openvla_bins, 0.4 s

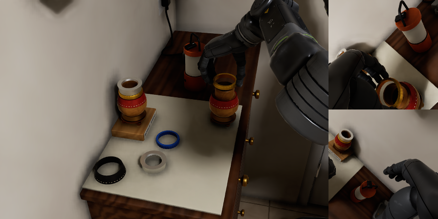R 158 -296 899, 5 80 60, -99 -1 10, 96, tips 15 -12 123, 21 106 124, 4 106 125, -13 107 122, -28 104 102. L 138 -80 903, 3 79 61, 87 29 -41, 53, tips 14 -1 124, 21 -69 125, 4 -70 126, -12 -63 122, -28 -65 110. Camera 622, -5 -80 -60

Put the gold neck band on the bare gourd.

128 128 128 128 128 128 255 128 128 128 128 128 128 128 128 128 128 128 128 128 128 128 129 134 133 121 127 130 102 128 128 128 128 128 128 128 128 128 128 128 128 128 128 128
